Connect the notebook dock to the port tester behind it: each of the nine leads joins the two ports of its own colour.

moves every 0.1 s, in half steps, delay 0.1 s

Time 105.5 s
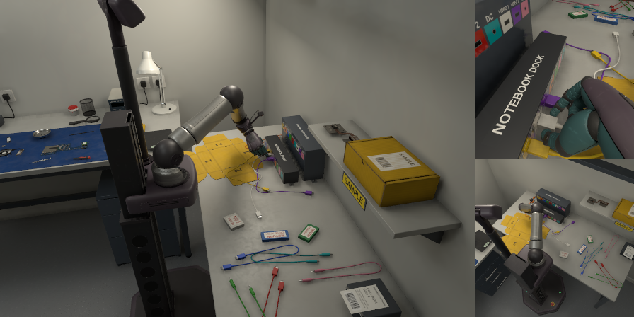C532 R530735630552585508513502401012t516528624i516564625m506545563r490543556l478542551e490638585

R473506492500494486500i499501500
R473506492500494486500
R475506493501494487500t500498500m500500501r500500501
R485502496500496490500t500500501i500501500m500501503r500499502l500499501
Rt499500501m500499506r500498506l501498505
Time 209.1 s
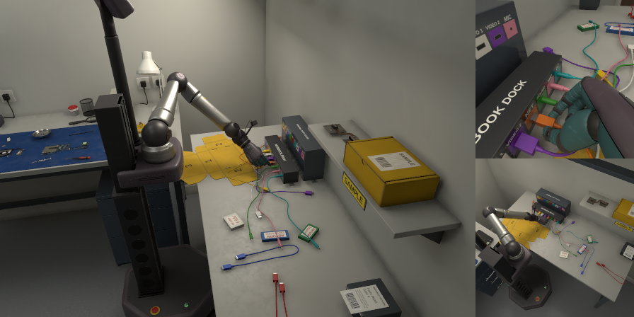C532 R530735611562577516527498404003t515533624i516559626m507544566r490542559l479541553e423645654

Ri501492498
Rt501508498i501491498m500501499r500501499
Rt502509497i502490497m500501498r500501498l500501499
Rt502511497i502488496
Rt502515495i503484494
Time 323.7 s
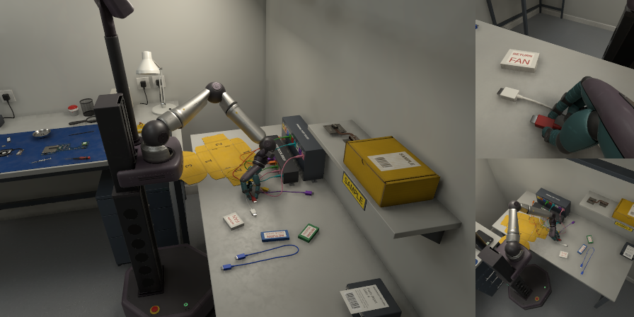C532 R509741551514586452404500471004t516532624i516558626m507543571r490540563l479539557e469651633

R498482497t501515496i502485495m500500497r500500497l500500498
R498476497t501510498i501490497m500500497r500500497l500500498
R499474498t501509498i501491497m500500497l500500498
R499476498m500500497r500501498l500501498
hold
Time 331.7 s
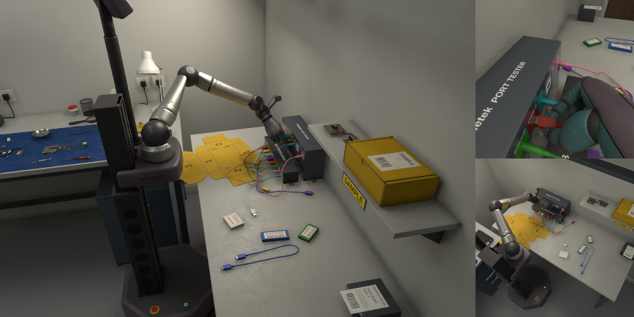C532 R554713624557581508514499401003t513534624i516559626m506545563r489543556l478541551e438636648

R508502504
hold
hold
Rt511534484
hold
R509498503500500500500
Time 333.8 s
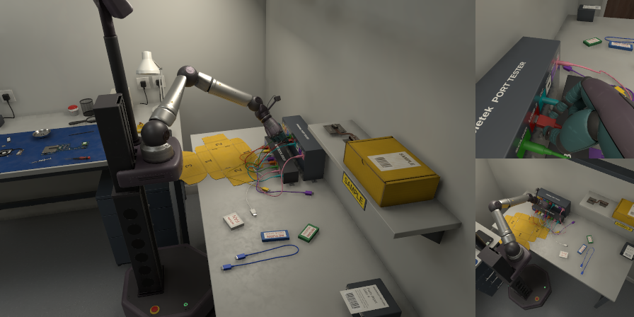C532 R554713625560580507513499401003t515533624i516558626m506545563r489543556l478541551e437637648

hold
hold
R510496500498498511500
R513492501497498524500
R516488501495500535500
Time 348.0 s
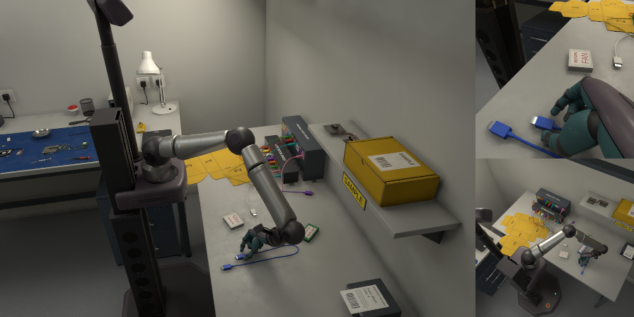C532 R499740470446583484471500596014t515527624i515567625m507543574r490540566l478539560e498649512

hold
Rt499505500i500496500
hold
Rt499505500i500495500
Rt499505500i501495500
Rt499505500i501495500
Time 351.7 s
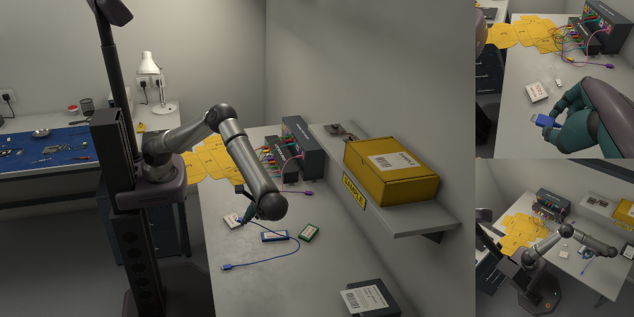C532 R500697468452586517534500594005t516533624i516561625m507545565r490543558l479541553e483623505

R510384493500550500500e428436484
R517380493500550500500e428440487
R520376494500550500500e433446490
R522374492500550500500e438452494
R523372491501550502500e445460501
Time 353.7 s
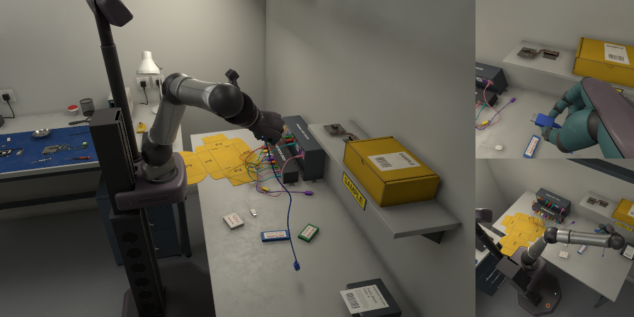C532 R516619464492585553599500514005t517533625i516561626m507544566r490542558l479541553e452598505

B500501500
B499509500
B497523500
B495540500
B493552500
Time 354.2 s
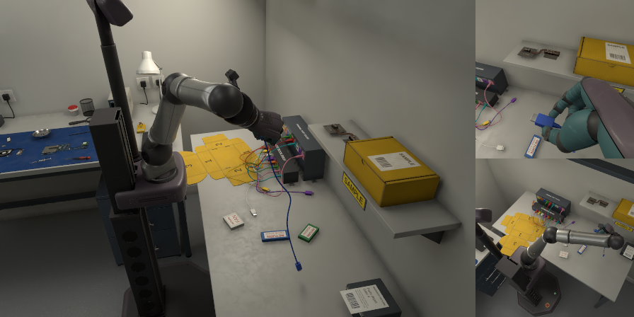C532 R515620467492584553599500514005t517533625i516561626m507544566r490542558l479541553e451598509

B493557501
B493556501
B494548501
B496536500
B498519500
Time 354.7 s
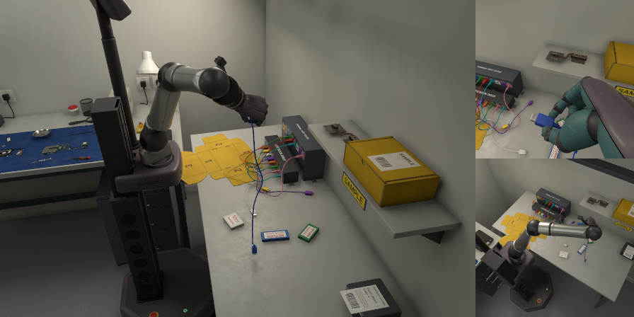C532 R507619495492585552599500514005t517533625i516561626m507544566r490542558l479541553e443598535

hold
hold
hold
hold
hold
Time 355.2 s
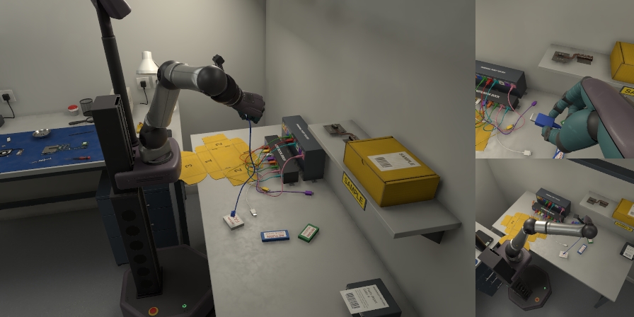C532 R506619498492585553599500514005t517533625i516561626m507544566r490542558l479541553e442598539

hold
hold
hold
R496498512
R493500529
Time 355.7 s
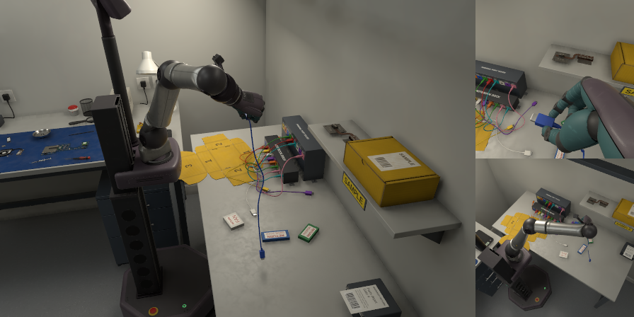C532 R506619499492585553599500514005t517533625i516561626m507544566r490542558l479541553e442598540

R490500556503498501500
R485502581503496501500
R481502607504494499500
R479504628504494499500
R477504640506494501500t501507498i501493498
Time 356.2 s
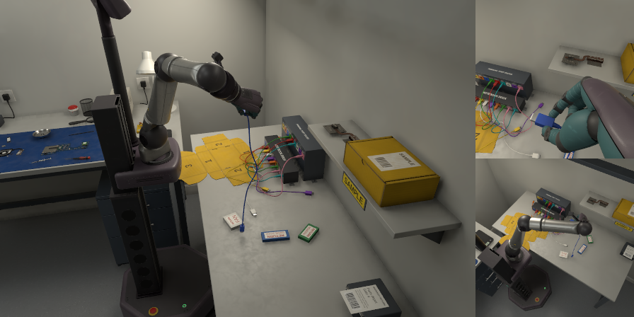C532 R504620509491584554599500516005t517533625i516561626m507544566r490542558l479541553e438593549

R476504645506494501500t501508497i501492497m500500499r500501499l500500499
R476510642t501510497i501490497m500500498r499501498
R477518640506496501500t501511497i502489497l500501498
R475536633t501512496i502488496m500500498
R475552626
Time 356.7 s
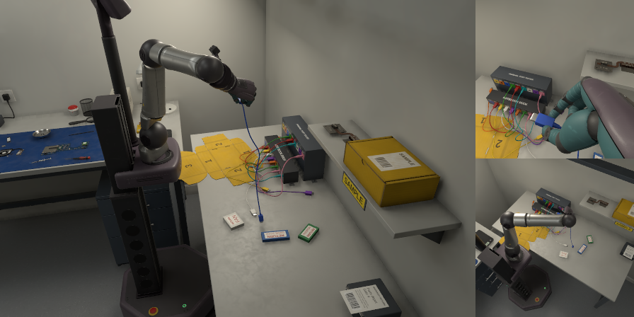C532 R500621537489582556598500519004t517533624i516560625m507545564r490543557l478541552e421586566

R476574613t501512496r500501499
R476588606500502500500
R477600601500504500500
R476604599500504500500
R476606599500504500500
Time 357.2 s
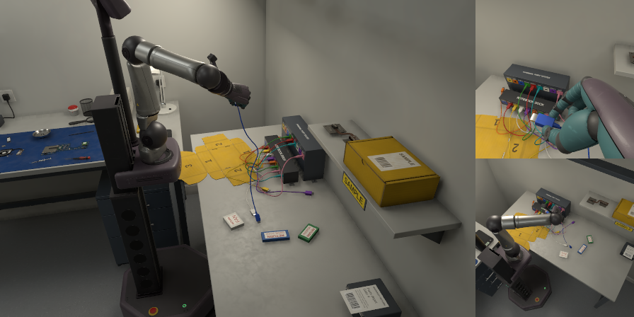C532 R496635560489581558598500519004t517533624i516560625m507545563r490543556l478542551e404584573

R476606599500504500500
R476606599500504500500
R476606599500506500500
R477606598500508500500
R481604600499510498500
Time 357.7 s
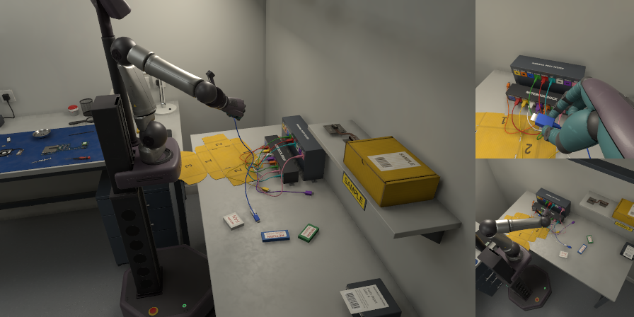C532 R491656579490581558599500517004t517533624i516560625m507545563r490543556l478542551e394585574

R487604601497518499500
R491600603497524499500
R497596602497530499500
R501590597499534498500
R501574579498532501500
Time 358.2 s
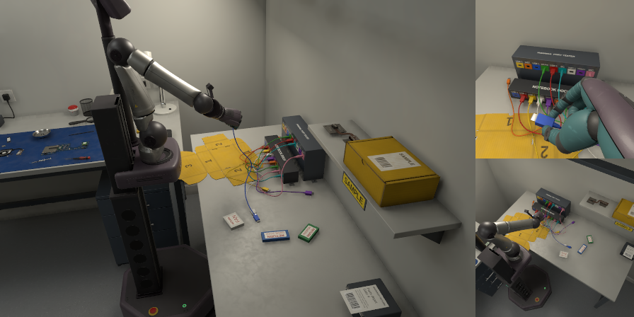C532 R490676600497581558600500505004t517533624i516560625m507545563r490543556l478542551e392586572

R500556556498526501500
R500538539498518501500
R500528529498514501500t500509498i501491497
R502524528500512500500t500505499i501494498
R503524525500512500500i501495498m500500501r500499501l500499501
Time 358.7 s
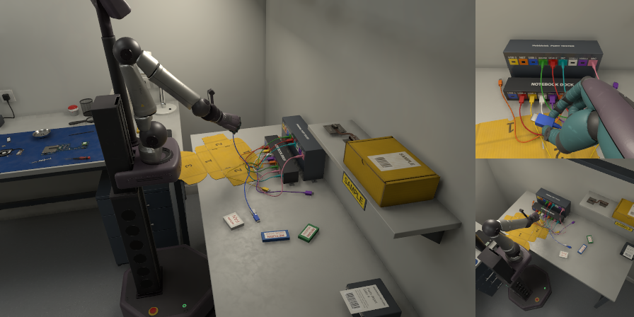C532 R490687612507582557599500489004t517533624i516560625m507545563r490543556l478542551e398585571

R501524526500512500500m500500502r500499502
R501524523500512500500l501499502
R501522526500510500500
R501524526500510500500
R502524528500512500500
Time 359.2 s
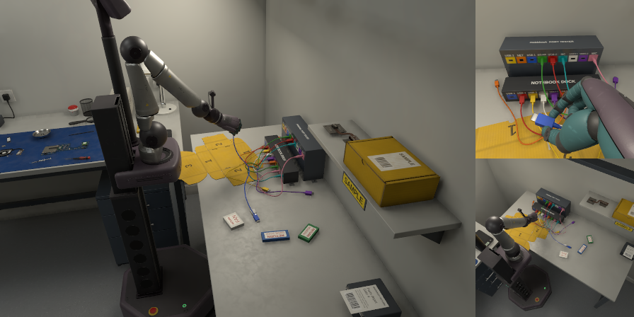C532 R491692618511582556598500481005t517532624i516560625m507544565r490542558l479541553e405584572

R502526528500512500500
R502524528500512500500
R501526526498512501500
R503526525498512501500
R502528528498514501500
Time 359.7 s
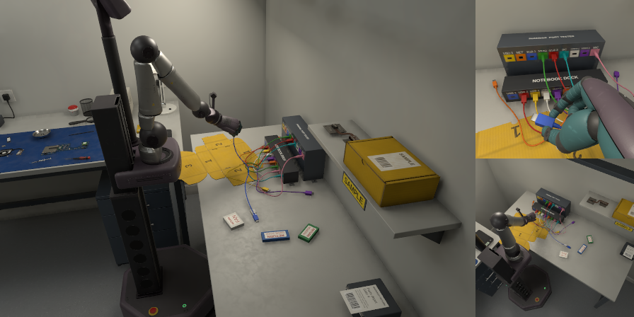C532 R491697623515582556597500474005t517532624i516560625m507544565r490542558l479541553e414584573

R505544550500522500500
R507564573498532501500
R507578585498540501500
R511580583497546502500
R512568567498548501500
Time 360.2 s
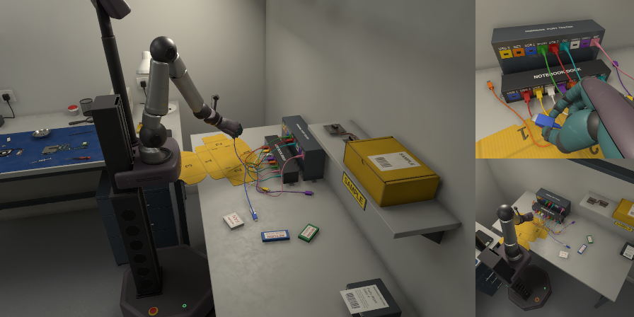C532 R493706634523582552591500459005t517532624i516560625m507544565r490542558l479541553e432588582

R515556553498550501500
R517544539499550498500
R518538534500552500500
R520534530500552500500
R520532530500552500500
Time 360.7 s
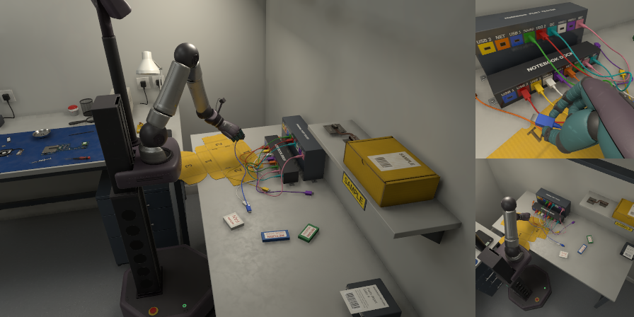C532 R497718645538583541573500432005t516532624i516561625m507544565r490542558l479541553e448599600

R522532529500552500500
R522532529500550500500
R523532530500550500500
R522532529500550500500
R521530527500546500500
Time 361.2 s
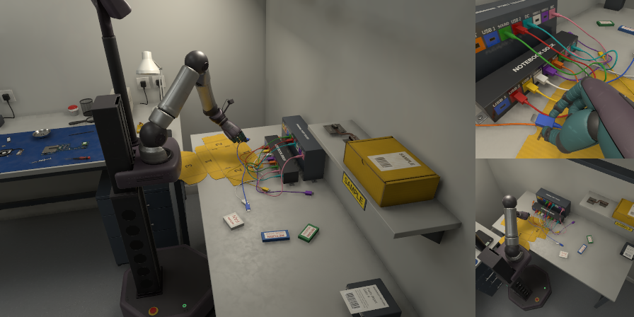C532 R502724651550583525545500411005t516532624i516561625m507544565r490542558l479541553e455611612

R519526524500542500500
R514520517500532500500
R510514510500522500500
R505508504
R503502501502506499500
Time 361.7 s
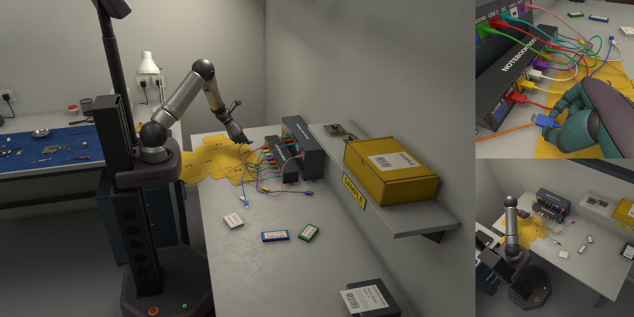C532 R506730655555583511520500402005t516532624i516561625m507544565r490542558l479541553e460621620

hold
hold
R499498498500500500500
hold
hold
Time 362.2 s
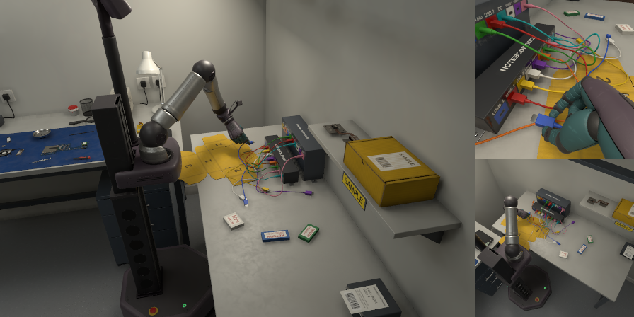C532 R507730655555583510518500402005t516532624i516561625m507544565r490542558l479541553e460622621

R510502500
R524508503499502503500
R547516509499502506500
R564522512498504508500
R564522512
R553518510499502506500
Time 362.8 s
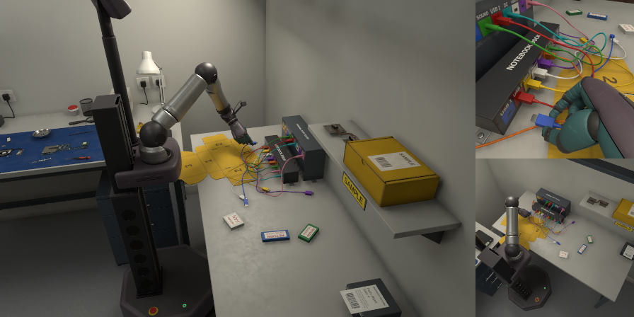C532 R512732656553584509517500401005t516532624i516561625m507544565r490542558l479541553e463626621

R532510505
hold
hold
hold
hold
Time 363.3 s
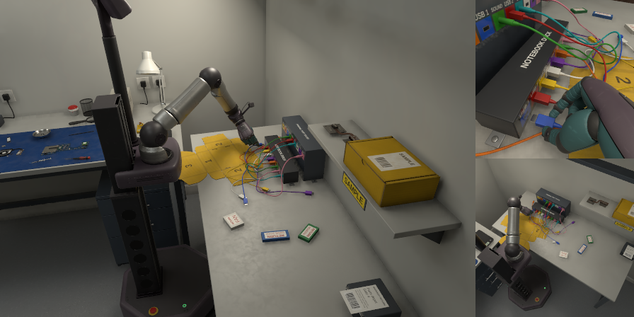C532 R519735658551586508516499401005t516532624i516561625m507544565r490542558l479541553e466631622

hold
hold
R498498494
hold
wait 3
R504498499t502506498i500495499m499500501r500500501
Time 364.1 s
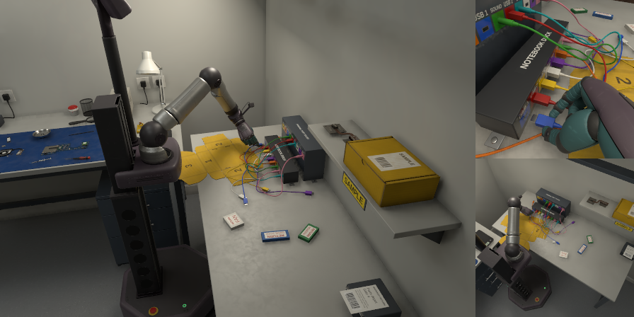C532 R520735657551586508516499401005t516532624i516561625m507544565r490542558l479541553e466630622

R510498500497502499500
R514498503
R516498501
R513498501
hold
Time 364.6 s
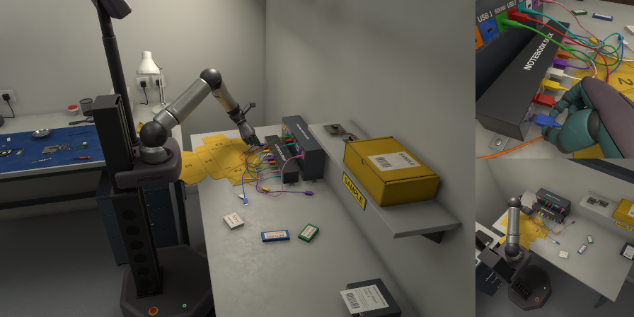C532 R522735658551586506515498401005t517534624i515562625m506544566r490542559l479541553e467632622

R504498499t500504499i501493498
Rt500505499
Rt501506499i501491498r500500499
Rt501508498i501490497m500500499r500500498l500501499
Rt502509498i502489497m500500498
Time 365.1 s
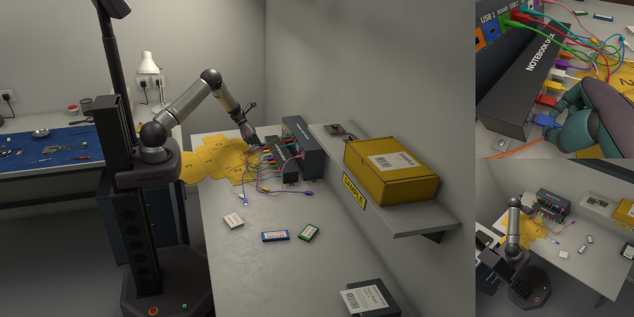C532 R522735658551586506515498401005t516533624i515561625m506544566r490542559l479541553e467632622

Rt502511497i502488496r500501498l500501498
Rt503515495i503484494l500500499
Rt504526489i505474488
R502498499t504532485i506468484
R504498499502502499500t504532485i506468483
Ri507468483m500501499
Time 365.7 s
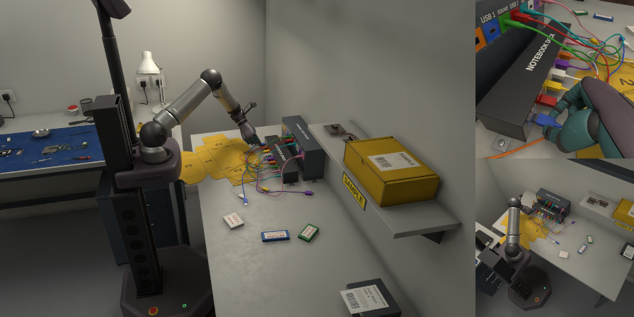C532 R522735658551586506515498401003t517535624i516560625m506544564r490543556l478541551e467632622

R506500501502504499500
R507500500501504497500
R507502500501504494500
R507502500503504491500
R507504500503504486500
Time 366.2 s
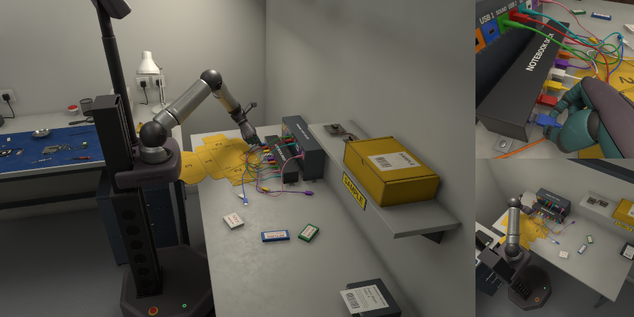C532 R523735658552585505512498401003t516535624i516560625m506545563r490543556l478541551e467633623

R507504500504502485500
R507504500503502483500
R507504500503502486500
hold
hold
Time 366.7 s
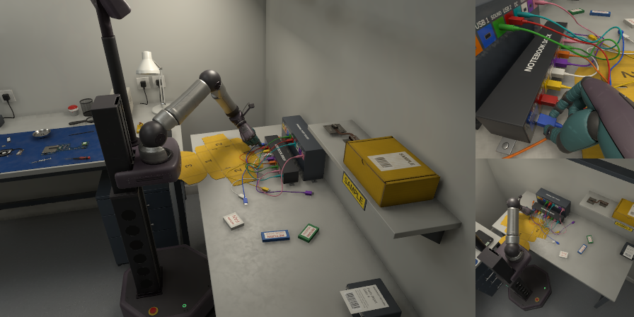C532 R523736659560580505510499401003t515535624i516560625m506545563r490543556l478541551e466634625

R510498500502500496500
hold
hold
Rt507531485
R510498500500500500500
R512494499500500510500
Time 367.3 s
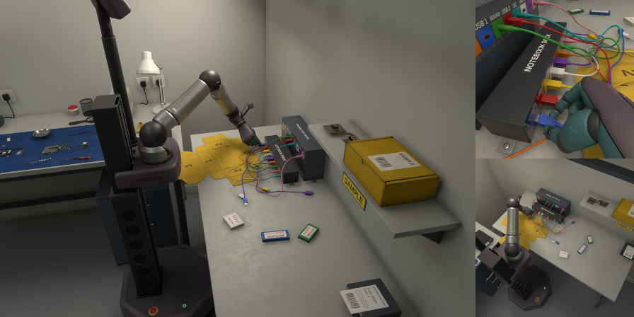C532 R523736659561579506510499401003t515535624i516560625m506545563r490543556l478541551e466635626

R514490500498500521500
R516488499494498531500
R517486500495498535500
R519488499494500538500
R517488500495500535500
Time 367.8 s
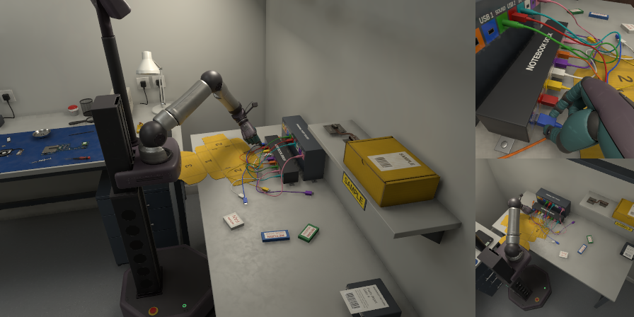C532 R523735659550587503511498401003t516535624i516560625m506545563r490543556l478541551e468635623

R513496498499500516500
R506502498502500492500
R503508498505500472500
R501510497507500464500
R501512497507498461500
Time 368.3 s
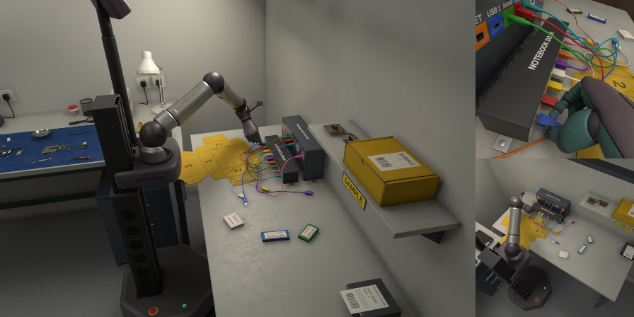C532 R524734659542591502510497401003t515535624i516560625m506545563r490543556l478541551e470635621

R503512498508498463500
R503508498505500472500
R506504498
hold
Rt508531486
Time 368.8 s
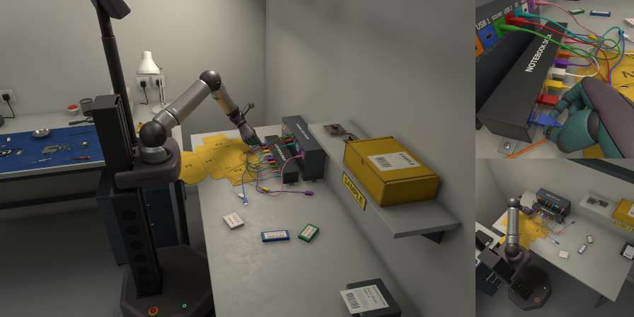C532 R523736659560580505510499401003t516535624i516560625m506545563r490543556l478541551e466635625

hold
hold
R512496499500500510500
R513492498498500521500
R518490498495500532500
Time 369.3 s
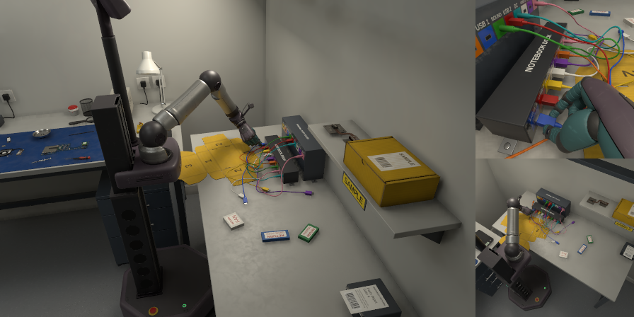C532 R523736659560580505510499401003t516535624i516560625m506545563r490543556l478541551e466635625

R519488499495500535500
R520488498494500538500
R522488500495500535500
R519492499496500527500
hold
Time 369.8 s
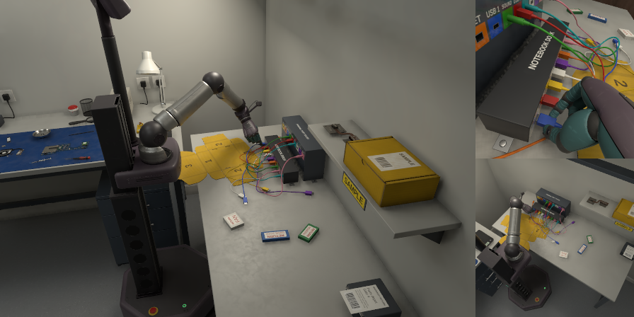C532 R524734659540592502511497401003t516535624i516560625m506545563r490543556l478541551e470636621

hold
hold
hold
R508502497503500486500
R507506495505500475500
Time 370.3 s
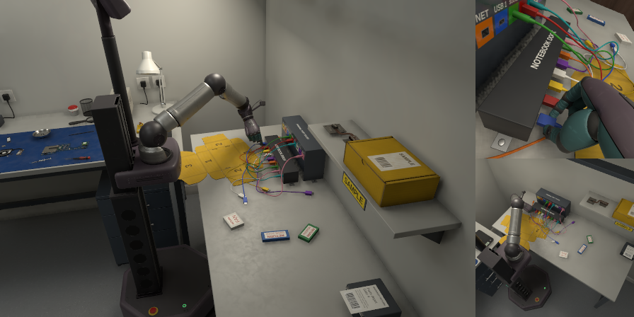C532 R524734659534594501511497401003t516535624i516560625m506545563r490543556l478541551e471637620

R504508495508500465500
R504508495507500461500
R501510494507500461500
R502510496508500463500e474498530
R502508496505500472500e480500524
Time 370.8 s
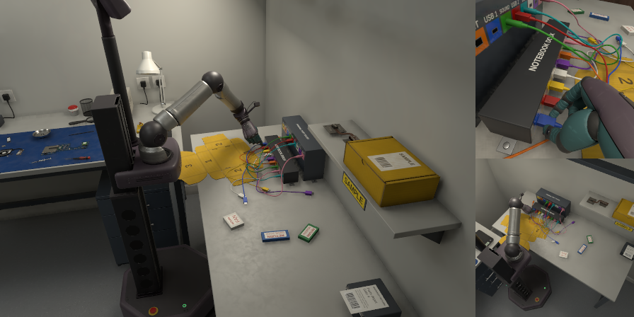C532 R525735659551586504511498401003t516535624i516560625m506545563r490543556l478541551e468635623

hold
hold
hold
hold
R511500498498500508500
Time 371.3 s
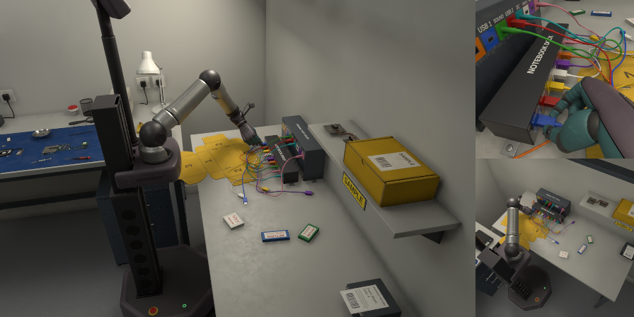C532 R524735659561579506511499401003t516535624i516560625m506545563r490543556l478541551e466634626

R513498498498500518500
R516496499496500527500
R516494499496500527500
hold
R513498498500502510500
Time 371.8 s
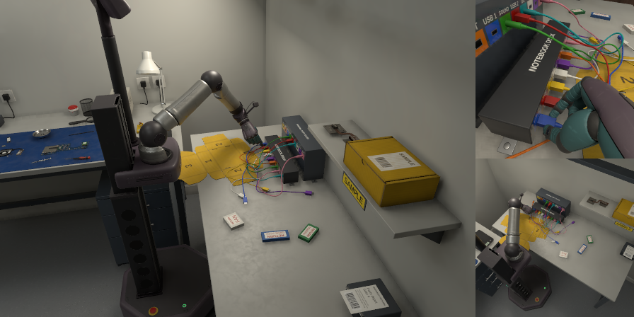C532 R525735659550586504511498401003t516535624i516560625m506545563r490543556l478541551e468635623

hold
hold
R511500498500500500500
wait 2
R506500498
R501500497
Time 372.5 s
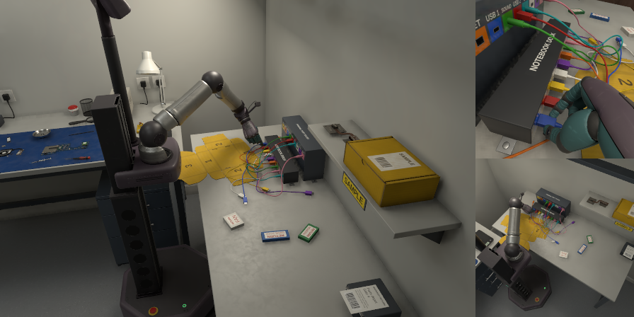C532 R525735659547588503511498401003t515535624i516560625m506545563r490543556l478541551e469635622

R495500496
R492500496t507524490i505475489
Rt502509497i501491497
Rt499499500i500501500
Rt499497500i500503500
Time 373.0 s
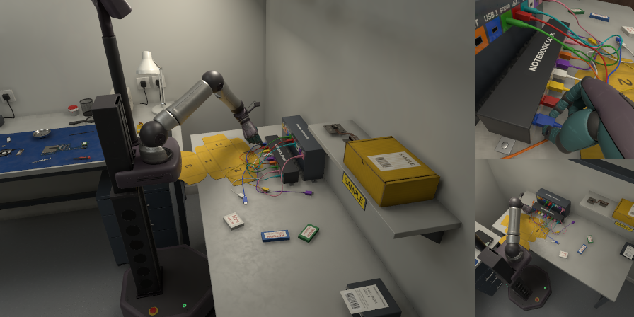C532 R524735659548588504511498401004t517534624i516560625m506545563r490543556l478541551e468634622

Rt499497500i500504500
R496498498
Rt500498500m500500501
R496490498t500498500i499500500m500501503r500500503l501499504
R494482499m500499506r500498506l500499503
R485470496501498497500m500498508r500499504l501497504
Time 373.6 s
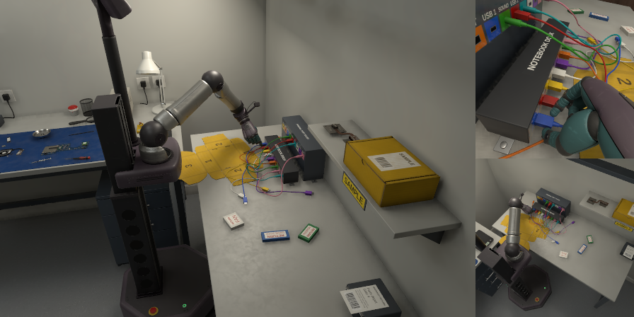C532 R524735659547588503511498401011t516530624i515565625m506545564r490543557l478541552e468634622

R473460492501496494500t499500500r500497504l501498503
R453456488503492491500m500501503r500498504l501499503
R439458486505490487500m500500502
R439466486505490487500m500500502l500500502
R450476488504492488500m500500502r500501501
